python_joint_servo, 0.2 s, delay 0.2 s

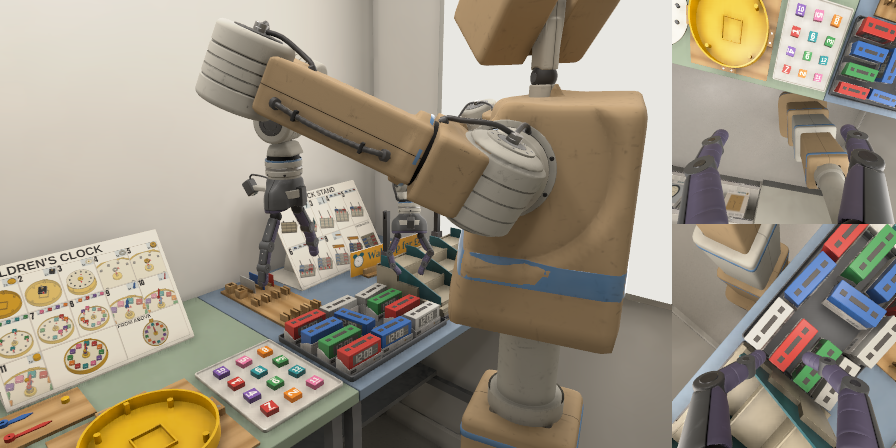R joints 93 52 -114 97 -63 14 112, 351 -320 146, -12 26 -96, 92 38 -2, 42, tips 0 -29 146, 0 29 146. L joints 118 22 -100 105 -84 25 -98, 368 179 339, 0 0 -100, 0 -100 0, 126, tips 0 75 146, 0 -74 147. Torso joints 667. Base. Camera -98 811 636, 49 -83 -29, -87 -50 -3
right.servo_j([1.614, 0.908, -1.985, 1.687, -1.093, 0.253, 1.961])
right.gripper.move(0.042)
right.move_thumb(0.000, -0.029, 0.146)
right.move_index(0.000, 0.029, 0.146)
left.servo_j([2.058, 0.392, -1.754, 1.832, -1.463, 0.432, -1.719])
left.gripper.move(0.126)
left.move_thumb(0.000, 0.075, 0.146)
left.move_index(0.000, -0.074, 0.147)
torso.move(0.667)
base.move(0.000, 0.000, 0.000)

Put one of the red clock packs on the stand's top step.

right.servo_j([1.477, 0.953, -1.951, 1.742, -0.924, 0.056, 2.429])
left.servo_j([2.058, 0.392, -1.754, 1.831, -1.463, 0.433, -1.720])
